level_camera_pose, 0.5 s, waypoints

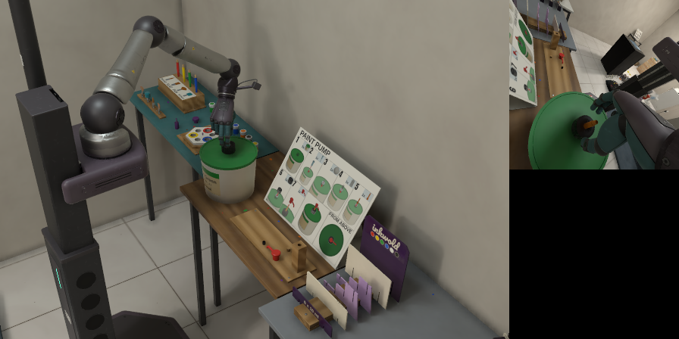R -98 1214 1908, 1 100 0, -21 0 -98, 56, tips 15 11 124, 24 82 126, 6 82 125, -10 40 66, -22 39 59. Base. Camera 1439, 0 58 82, 100 0 0
R475803727501600500479500402056t500500500i500500500m500500500r500500500l500500500 B500500500

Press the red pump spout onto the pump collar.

R483782710500600500462500407056l500500501
